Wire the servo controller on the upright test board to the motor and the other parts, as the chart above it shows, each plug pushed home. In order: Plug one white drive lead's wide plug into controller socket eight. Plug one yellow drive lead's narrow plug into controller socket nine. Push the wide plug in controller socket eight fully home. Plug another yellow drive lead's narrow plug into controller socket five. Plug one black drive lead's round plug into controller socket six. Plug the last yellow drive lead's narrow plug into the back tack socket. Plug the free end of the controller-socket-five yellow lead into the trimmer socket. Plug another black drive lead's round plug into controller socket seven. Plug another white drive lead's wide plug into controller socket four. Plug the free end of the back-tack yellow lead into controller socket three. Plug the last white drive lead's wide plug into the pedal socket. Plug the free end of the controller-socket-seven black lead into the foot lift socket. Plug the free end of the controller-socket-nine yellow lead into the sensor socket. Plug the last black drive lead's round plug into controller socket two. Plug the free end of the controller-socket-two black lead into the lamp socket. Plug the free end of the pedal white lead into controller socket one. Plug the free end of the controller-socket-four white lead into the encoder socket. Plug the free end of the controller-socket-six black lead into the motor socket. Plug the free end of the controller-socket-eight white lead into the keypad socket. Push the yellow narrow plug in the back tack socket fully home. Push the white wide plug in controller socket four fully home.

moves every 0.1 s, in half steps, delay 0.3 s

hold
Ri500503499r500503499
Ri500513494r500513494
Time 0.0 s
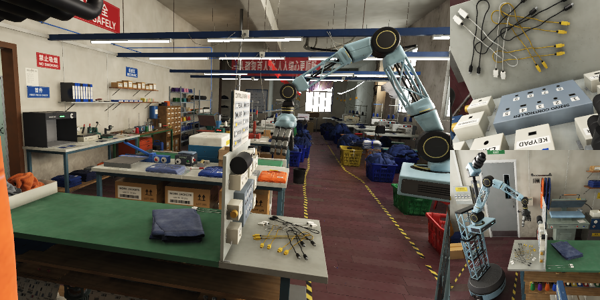C508 R578559647500600500449500414152t500408676i530590678m500590678r470590678e675433621

Ri500520490r500520490
Ri500527483r500527483
Ri500521485r500521485
Ri500514489r500514489
Ri500507494r500507494
hold
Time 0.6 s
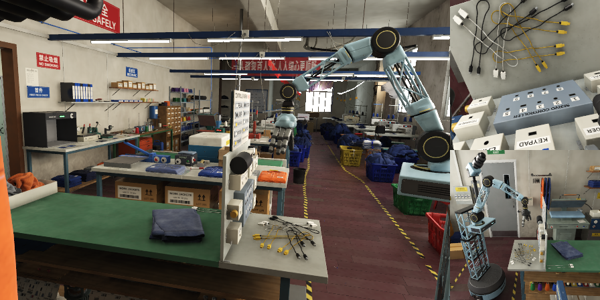C508 R578559647500600500449500414152t500407676i530615665m500590678r470615665e675433621

hold
R508502499500498500500
R518506496499496498500
R536510493498490495500
R555516487495484493500
R577524482494480492500
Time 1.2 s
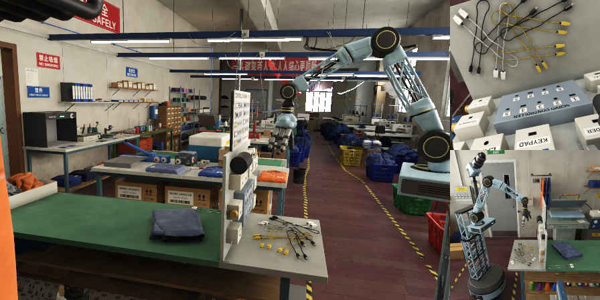C508 R579559647501600500449500414152t500407676i530625657m500590678r470625657e676432621

R591530478494476487500
R590530480494476487500
R579528481495478489500
R562520486498482490500
R542512490499488492500
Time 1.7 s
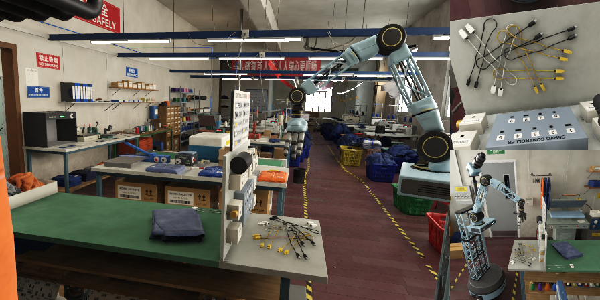C508 R595564643507600497463500407152t500407676i530625657m500590678r470625657e682429621

R522506495
R508502499499498498500
hold
R500500500
hold
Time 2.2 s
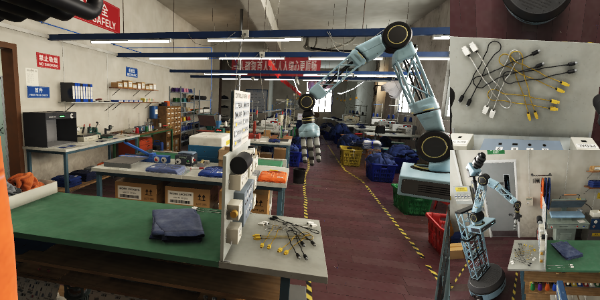C508 R610569640515599497476500403152t500407676i530625657m500590678r470625657e687427619

R496508506500502500500t500504500m500496500
R496518515t500507500m500493500
R489536531501506502500t500510500m500491500
R484554548503508503500t500510499m500490499
R482568558504510505500t500509499m500490499
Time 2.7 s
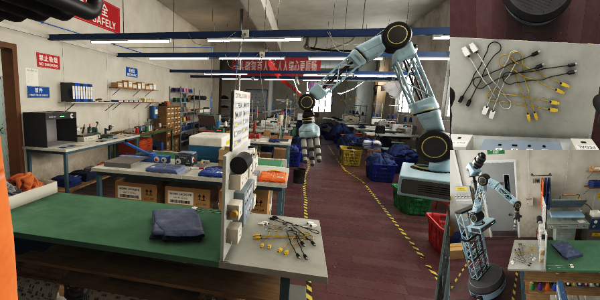C508 R610569640515599496476500403152t500409676i530625657m500589678r470625657e686428620

R482574563504510505500t500508500m500490500
R481576565504512505500t500507500m500490500
R479578566504512505500t500506500m500489500
R479578566505510507500t500507500m500489500
R481576565507510506500t500507500m500489500
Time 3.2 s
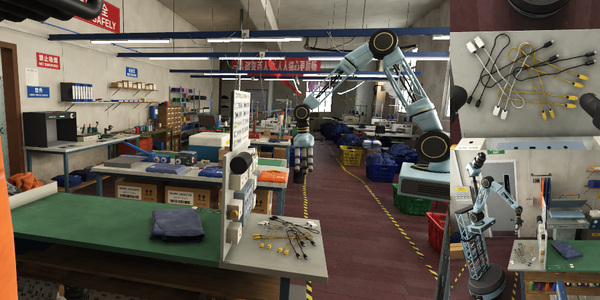C508 R605586654513599498468502405124t500424676i530625657m500571678r470625657e673437632

R481576565507512506500t500508499m500489500
R480576563507512506500t500508499m500489500
R479576566507510506500t500509500m500489500
R479576566504510505500t500509500m500489500
R481578565504512505500t500510500m500488500
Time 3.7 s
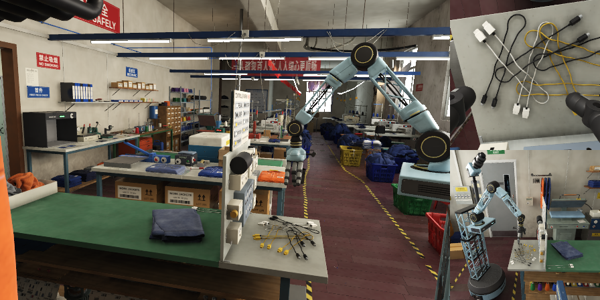C508 R599607672509600500458504409097t500434676i530625657m500554678r470625657e660450643

R481578565507512506500t500509500m500488500
R480576563507510506500t500509500m500488500e457564527
R477576562506510504500t500510500m500488500
R476578565506510504500t500511500m500489500
R479578566506510504500t500512500m500494500
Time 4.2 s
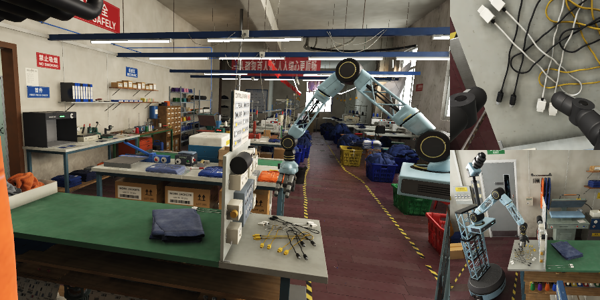C508 R594628689506600504449506414067t500447676i530625657m500537678r470625657e649467654

R480574563507510506500t500512500m500495500
R476572561507510506500t500512500m500496500
R477568552506508504500t500512500
R480560539505506502500t500512500
R485550522t500503499i500499501m500493498r500499501
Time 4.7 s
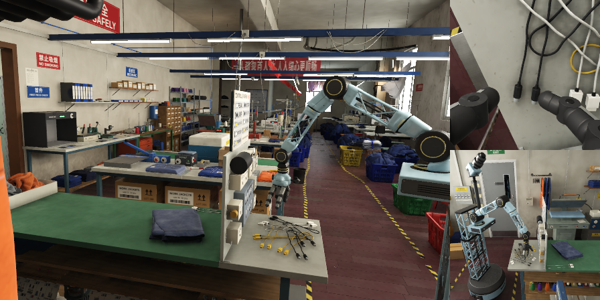C508 R588648706504600507440508420039t500462676i530625657m500524678r470625657e640488663

R492544508t500509497i500494505m500483494r500494505
R496534502t500502500i500501500m500501500r500501500
R500524500t500503500i500501500m500500501r500501500
R500512500t500500501i500503497m500509503r500503497
Rt500501501
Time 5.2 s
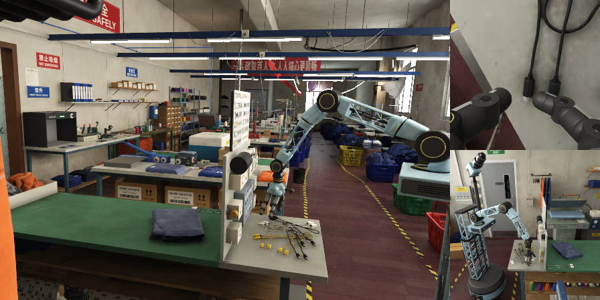C508 R584662713503600509437509423019t500473675i530623658m500515676r470623658e636499666

Ri500501499r500501499
Ri500505496r500505496
Ri500505496r500505496
R503500501i500502498r500502498
R505504502501502502500
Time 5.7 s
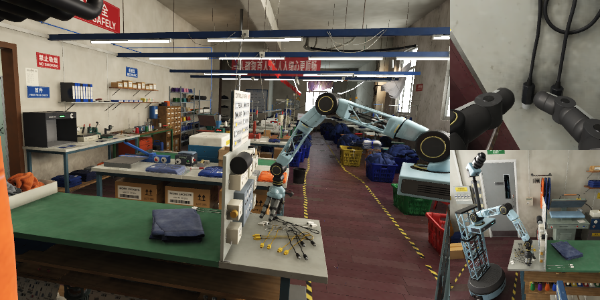C508 R584666714503599510437509423021t500476676i530621660m500521678r470621660e635502667

R508506503i500501499r500501499
R505508502
R503510501
R500512500
R499510498
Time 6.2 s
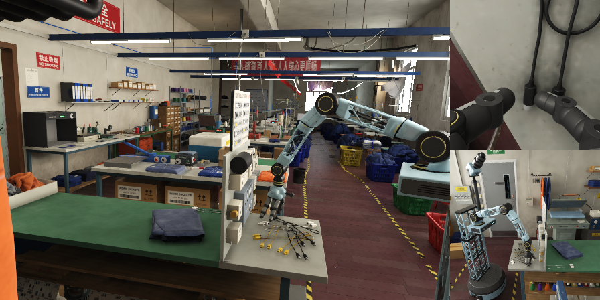C508 R585666714502599510437509423021t500476676i530623659m500521678r470623659e635502667

R499508498
R497506497
R496504495
R492500492m500501501
R494500492
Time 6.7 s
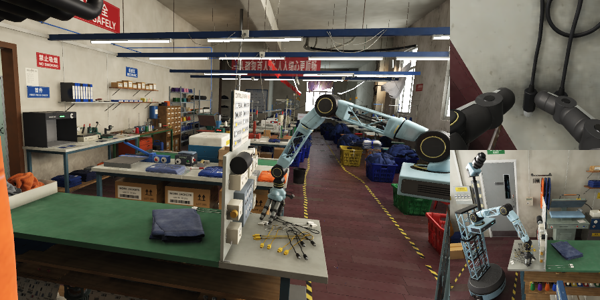C508 R585669714502599510437509423022t500476676i530623658m500521678r470623658e634504667

hold
R500502500
R501502502
R501504502
R501504502
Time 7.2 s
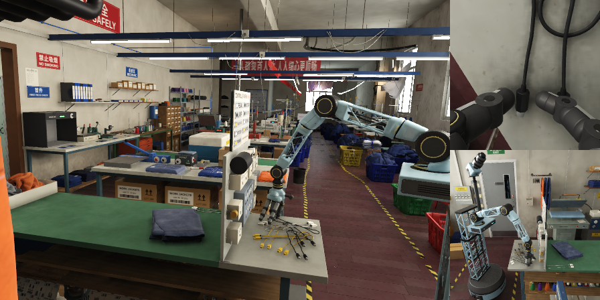C508 R583669712502599510437509423022t500476676i530623658m500522679r470623658e634504666

R503506501
R502508499m500500499
R500500500
Rm500501500
Rm500501501
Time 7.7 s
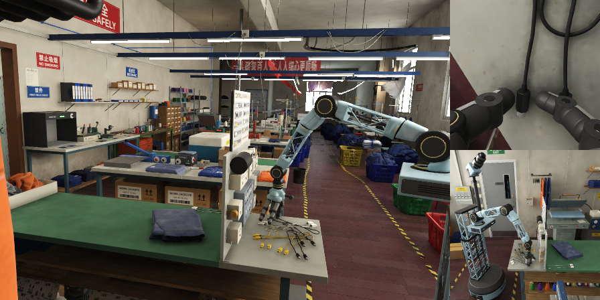C508 R583670713502599510437509423022t500476676i530623658m500521678r470623658e634505667

hold
hold
hold
R502506499
R502510499t500502500i500501499m500498500r500501499
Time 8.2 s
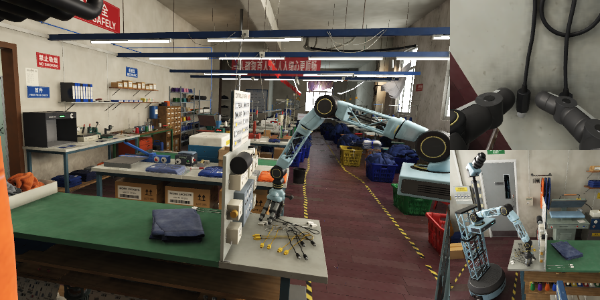C508 R583670713502599510437509423022t500476676i530623658m500522678r470623658e634505667

Rt500505500m500496501
Rt500505500m500497501
Rt500505500m500497501
Rt500505500i500502498m500496501r500502498
Rt500501500
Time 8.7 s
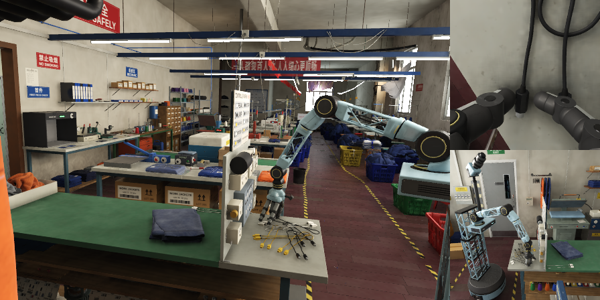C508 R583670712502599510437509423016t500479676i530623659m500518677r470623659e634505667

Rt500503499m500498500
Rt500507497i500499500m500491496r500499500
Rt500512495i500496504m500485493r500496504
Rt500513494i500493506m500484493r500493506
R503506501i500493505m500484494r500493505
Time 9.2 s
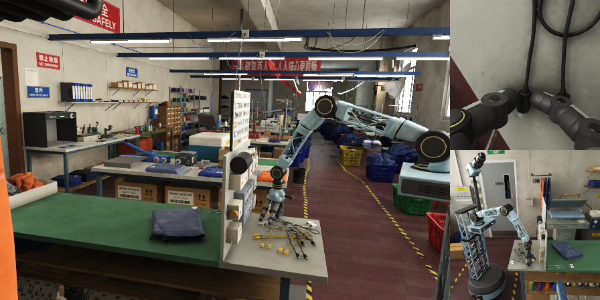C508 R583670712502599510437509423011t500482676i530622660m500516678r470622660e634505667

Rt500512495i500493505r500493505
R503504501i500493505r500493505
R503496501i500492505r500492505
R503484501
R500474500r500494504
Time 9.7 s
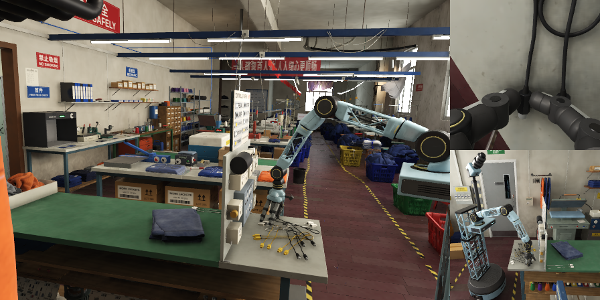C508 R583670713502600510437509423008t500483675i530612667m500515676r470613667e634505667

R500466500i500495503r500494503
R500458500
R500458500
R500472500i500498501r500496502
Rr500495502
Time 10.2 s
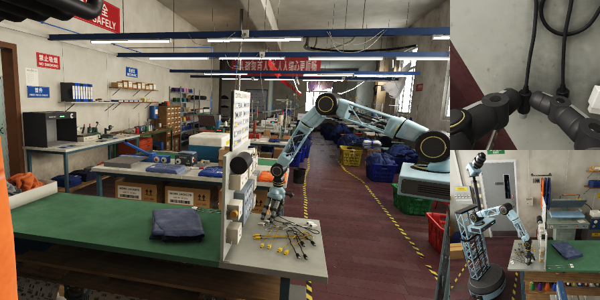C508 R584664713502599510437509423008t500483675i530603673m500515677r470603673e636499666

hold
Ri500499500r500496501
R502498499502502499500
R510500502502512499500i500498501
R520500506500524500500i500497501
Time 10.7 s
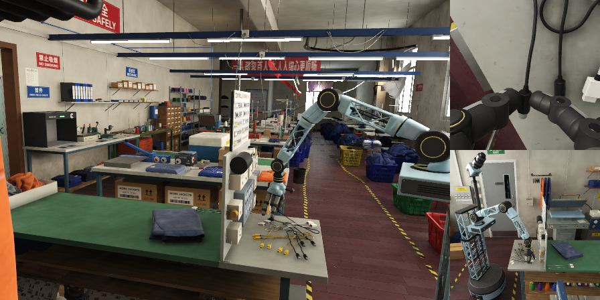C508 R584660713502599510437509423008t500483675i530600674m500515677r470596675e636497665

R539500514500544500500
R556500517500562500500
R564500516498572501500i500498501
R567500514497576499500
R567504503499574498500
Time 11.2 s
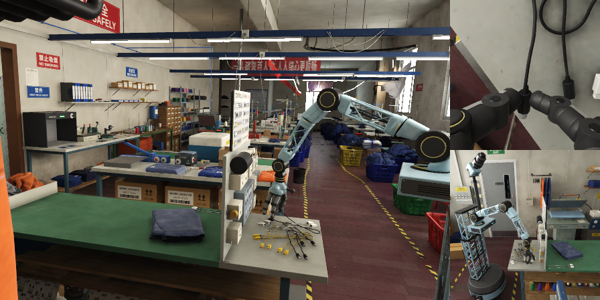C508 R588660714504599510423510436008t500483675i530597675m500515677r470594676e636496664

R563506490499572498500
R560508474499568498500
R560510467500566500500
R557512466500562500500e493492484
R551514467499558498500e493496488
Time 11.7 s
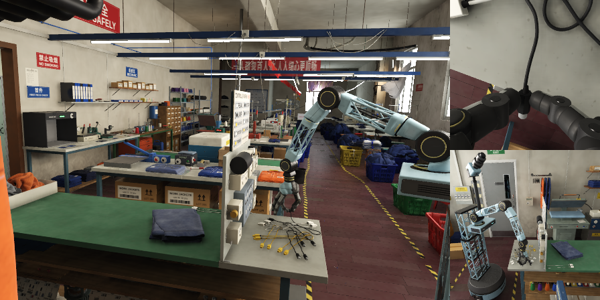C508 R607661715510599504401510506008t500483675i530595676m500515677r470594676e637493663

R541518473499546498500e497502497
R530522483499530498500e497510503
R516524491500514500500e498512505
R505520496500504500500e496516506
R502516499e498512505
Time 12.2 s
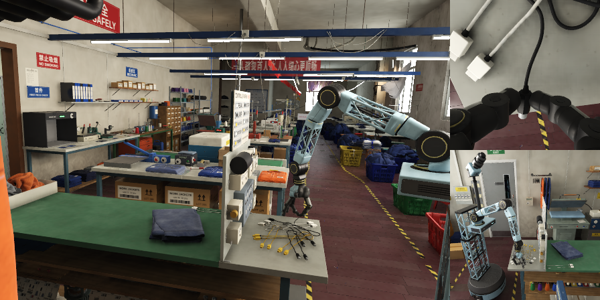C508 R620664707511599499415510552008t500483675i530595676m500515677r470594676e636492661

R500510500e497510503
Re498504501
hold
hold
R498500501500502500500t500506498m500492497
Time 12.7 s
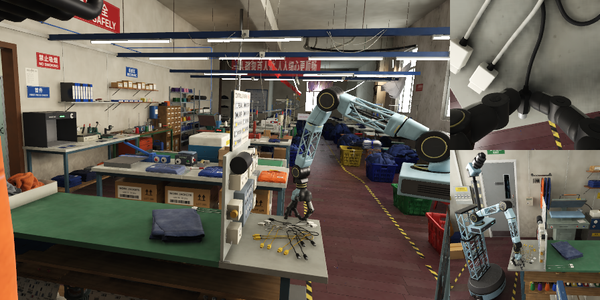C508 R622669706511599498419510557008t500483675i530595676m500515677r470594676e635495662

Rt500499500m500499500
Rm500501500
hold
Rt500499500m500501500
Rt500498500i500502499m500501500r500502499
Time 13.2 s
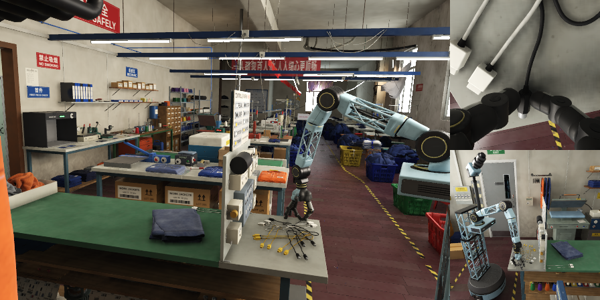C508 R622669706510599498419509558011t500482676i530595677m500516678r470594676e635495662

Rt500495500i500503499m500504500
Rt500496500
Ri500503499m500502500
hold
R500496500i500501499
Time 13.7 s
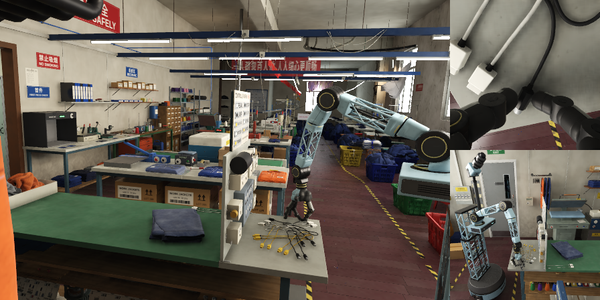C508 R622669706510599498419509558017t500478676i530597676m500519677r470596675e635495662

R500488500i500501499
R502476499i500504497r500506498
R502462499t500499500i500515491m500501500r500517491
R502464499i500516490m500502500r500520488
R500480500t500499500i500515490m500502501r500518488
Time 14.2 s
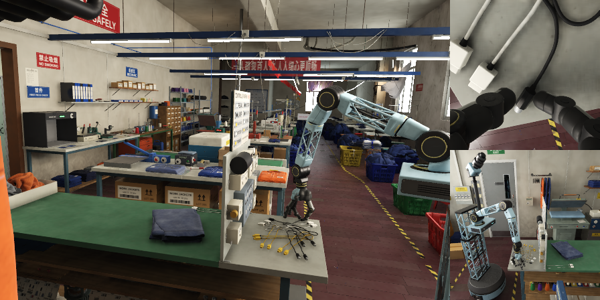C508 R622666706510599498419509558019t500477676i530599674m500520677r470598674e636493662

R500496500t500499500i500512491r500512491
Ri500509493r500508494
Ri500506495
hold
Ri500502498r500501499
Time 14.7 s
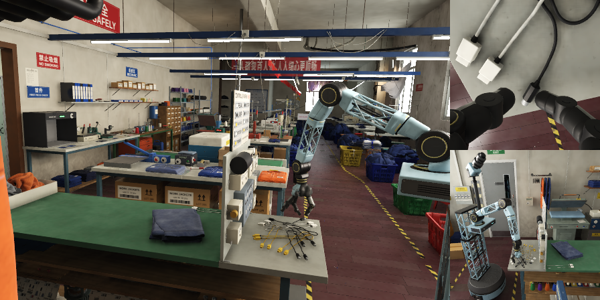C508 R622662706510599498419509558022t500476676i530620661m500522678r470621660e637489660

hold
hold
hold
hold
hold
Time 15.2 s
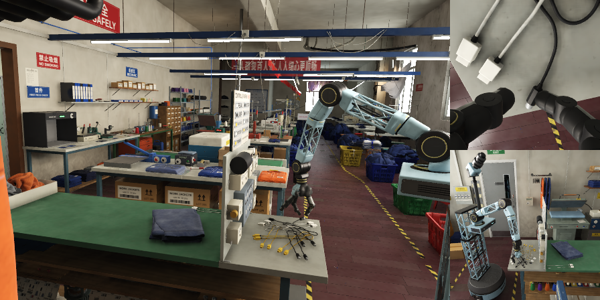C508 R622661706511599498419510558023t500476676i530624657m500522678r470624657e637489660

hold
hold
R492500501500490500500
R481500502500476500500
R464500503500458500500
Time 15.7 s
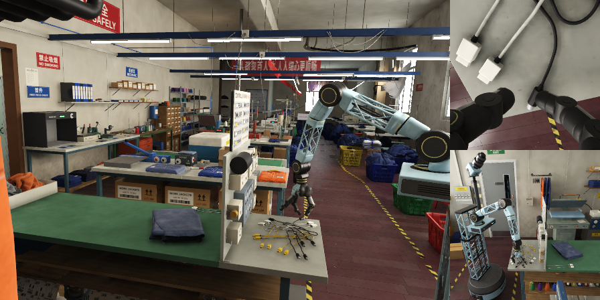C508 R622661706511599498419510558023t500476676i530624657m500522678r470625657e637489660

R451500502500442500500
R440498502500432500500
R436498504500426500500
R434500505500424500500
R436500504500424500500
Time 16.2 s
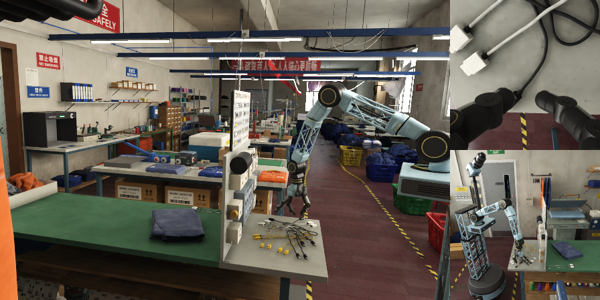C508 R611661707510599502402510519023t500476676i530624657m500522678r470625657e635491659

R435498502500424500500e495512502
R434498505501424502500e498512505
R434500505501428502500
R435500507500434500500
R432502510500448500500
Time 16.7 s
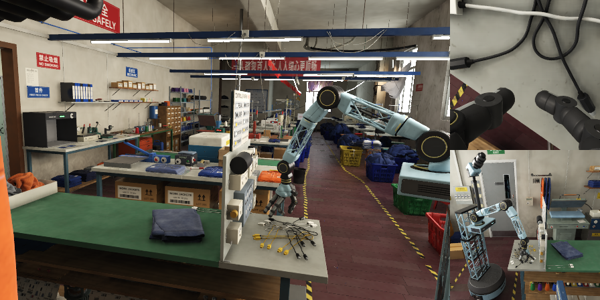C508 R593661708507599508414510450023t500476676i530624657m500522678r470625657e634494661

R433504512501464502500
R444512511501482502500
R456516508
R474516505
R486512504
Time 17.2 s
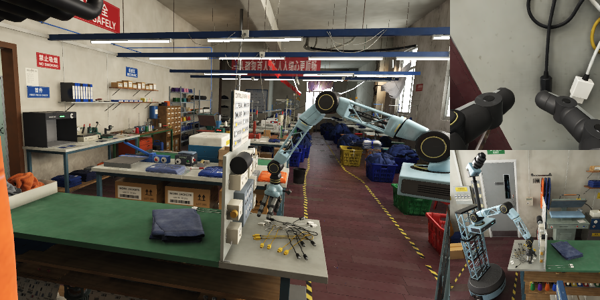C508 R576662710503599510443510419023t500476676i530624657m500522678r470625657e633502664

hold
hold
hold
R499500498500496500500
R498502495500492500500
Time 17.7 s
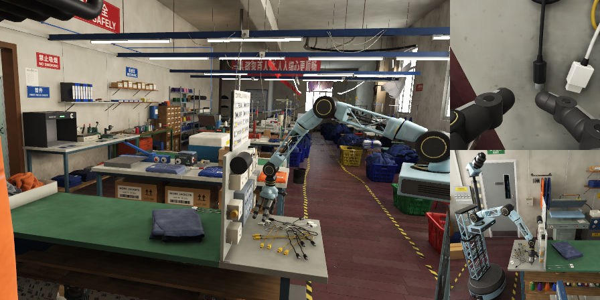C508 R572665711503599510442510419023t500476676i530624657m500522678r470625657e632506664

R496502491500490500500
R494500487501490502500
R493500488501490502500
R495502489500490500500
R497506493500492500500
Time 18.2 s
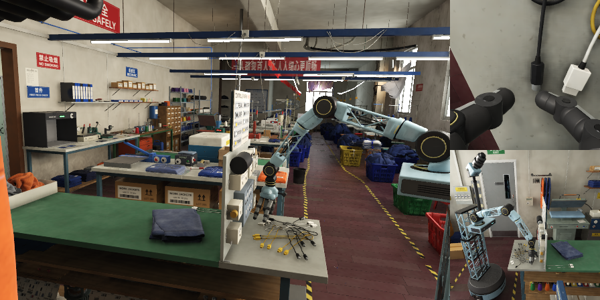C508 R571665710501599511448510415023t500476676i530624657m500522678r470625657e632506664

R498508495500494500500
R501510497
R500510500
R500510500
R500508500
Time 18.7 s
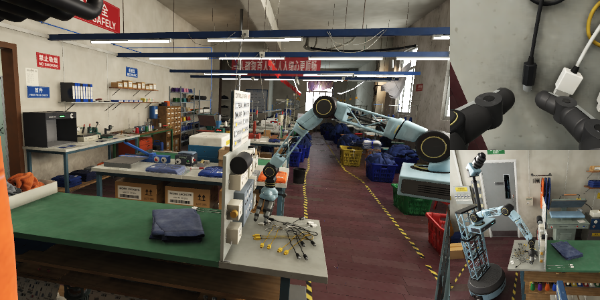C508 R570667708501599511453510412023t500476676i530624657m500522678r470625657e631506664

R500508500
R500506500
R500506500
R500506500
R500506500
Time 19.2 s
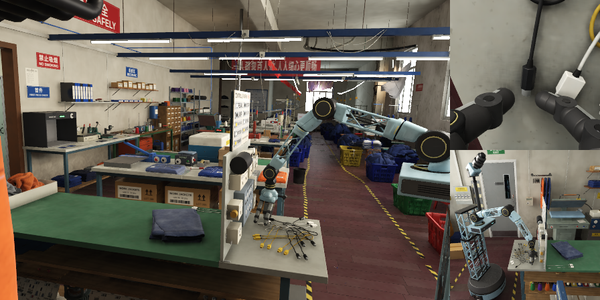C508 R570669708501599511453510412022t500476676i530624657m500522678r470625657e631508664

R500506500
R500500500
Rm500502501
Rm500503501
hold
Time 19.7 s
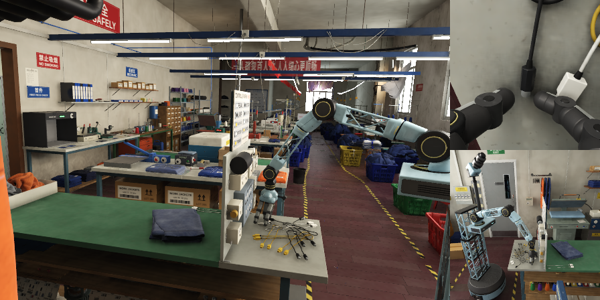C508 R570670708501599511453510412021t500476676i530624657m500520678r470625657e631509664

hold
hold
R516500491
R528500483
R534500478m500503501
R531502480
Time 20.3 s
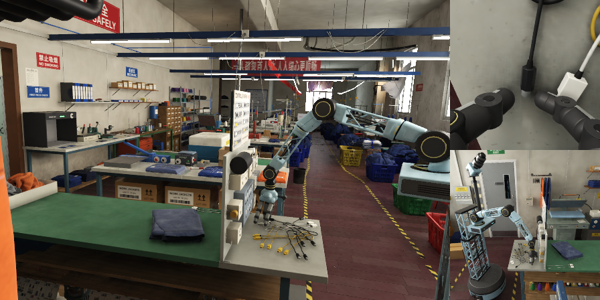C508 R571670708501599511453510412022t500476676i530624657m500521678r470625657e631508664

R519506488
R507510495
R502510499
R502510499t500501500m500501501
Rt500505500m500497501
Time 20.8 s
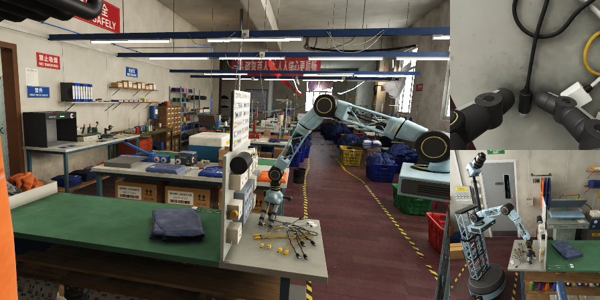C508 R577670703500599511453510412022t500476676i530624657m500521678r470625657e631504663

hold
Rt500505500m500497501
Rt500505500m500497501
R503508503t500505500m500497501
Rt500502499m500499500
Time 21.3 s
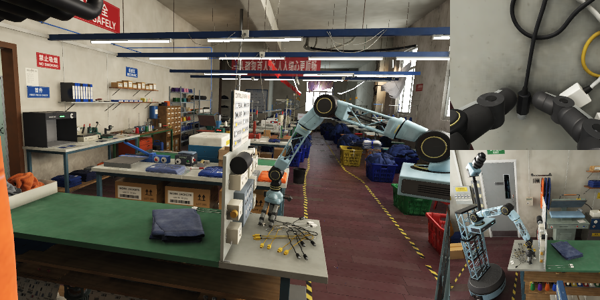C508 R577670703500599510453509412015t500479676i530624657m500518677r470625657e632504663

Rt500505497i500497503m500492497r500496504
Rt500510496i500494505m500485494r500493506
Rt500511495i500493506m500484493r500493506
Ri500492506m500484494r500492506
R503506501500500500500i500492506r500492506
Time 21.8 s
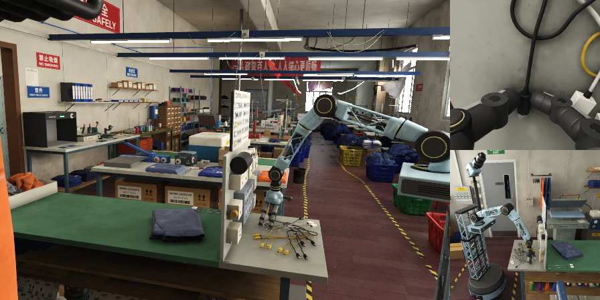C508 R577670703500599511453509412010t500483675i530623658m500515676r470623659e631505663

R503504501i500492506r500492506
R503496501i500492505r500492505
R501484502i500492505r500492505
R501472502i500492505r500493504
R498464501t500511496i500492505r500493504
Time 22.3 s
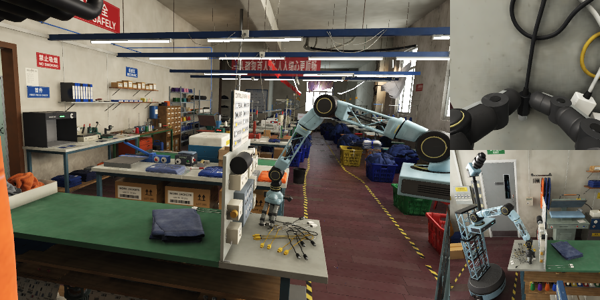C508 R577670703500599510453509412008t500483675i530615665m500515676r470611668e632504664

R498460501i500492505r500494503
R500460500i500492504r500495503
R500472500i500492504r500496502
hold
hold
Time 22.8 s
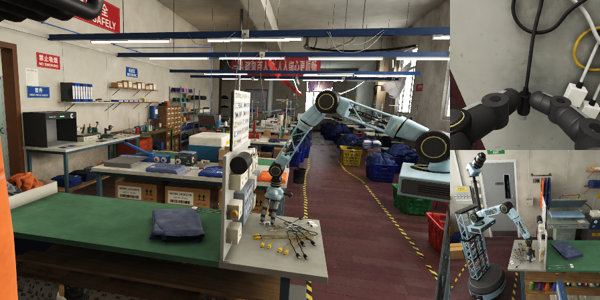C508 R577663703500599511453509412008t500483675i530603672m500515677r470601674e634499663

hold
Ri500499501r500498500
hold
R507500506500508500500
R515500513500520500500
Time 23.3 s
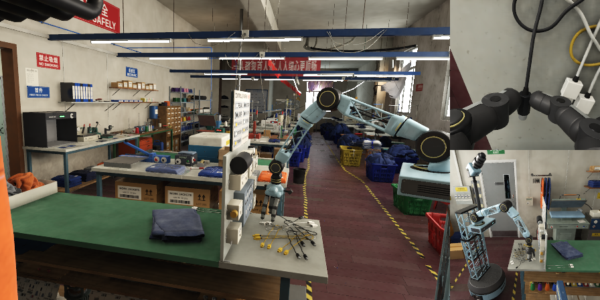C508 R577660703500599511453510412008t500483675i530596676m500515677r470597676e634496662

R528500525500540500500
R545500537500560500500
R556500543500576500500
R560500542500582500500
R560504526499584498500
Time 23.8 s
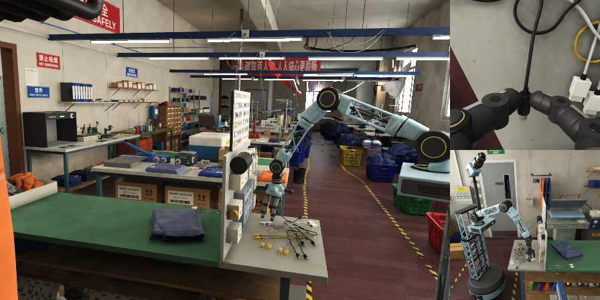C508 R582660707503599510435510424008t500483675i530595677m500515677r470595676e635496662

R558508507499584498500
R557512490500582500500
R556514478500580500500e487498480
R549516477500570500500
R535522480499554498500
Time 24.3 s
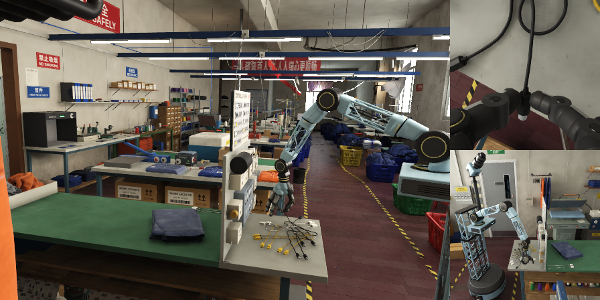C508 R596661714509599506402510483008t500483675i530595677m500515677r470595676e635496662

R523524488499532498500
R511526495499514498500
R504520498
R500514500500500500500
hold
